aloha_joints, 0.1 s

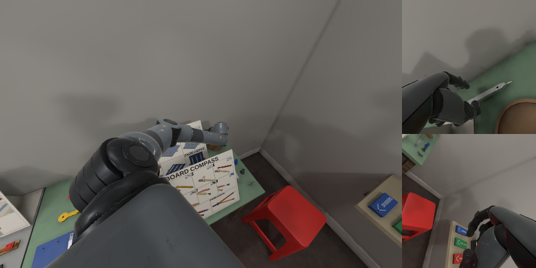R joints -33 56 40 126 81 -62 -48, 430 -505 343, 35 -27 -90, 73 68 7, 11, tips 18 27 108, 26 65 109, 6 44 74, -13 40 66. L joints 39 46 -68 60 38 -87 121, 537 475 41, -22 8 -97, 3 -100 -9, 8, tips 32 -51 118, 29 -109 122, 6 -41 68, -13 -38 60. Torso joints 785. Base. Head 45 47. Camera 106 56 759, 48 48 -73, 71 -71 0
[0.679, 0.802, -1.186, 1.041, 0.669, -1.514, 2.106, 0.08, 0.032, -0.051, 0.118, 0.029, -0.109, 0.122, 0.006, -0.041, 0.068, -0.013, -0.038, 0.060, -0.570, 0.982, 0.701, 2.193, 1.410, -1.083, -0.846, 0.12, 0.018, 0.027, 0.108, 0.026, 0.065, 0.109, 0.006, 0.044, 0.074, -0.013, 0.040, 0.066, 0.785, 0.000, 0.000, 0.000, 0.787, 0.822]

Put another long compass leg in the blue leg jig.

[0.679, 0.802, -1.186, 1.041, 0.669, -1.514, 2.106, 0.65, 0.019, 0.007, 0.123, 0.029, -0.106, 0.124, 0.006, -0.043, 0.073, -0.013, -0.039, 0.064, -0.570, 0.982, 0.702, 2.193, 1.410, -1.083, -0.846, 0.12, 0.018, 0.026, 0.108, 0.026, 0.065, 0.109, 0.006, 0.044, 0.075, -0.013, 0.040, 0.066, 0.785, 0.000, 0.000, 0.000, 0.787, 0.822]
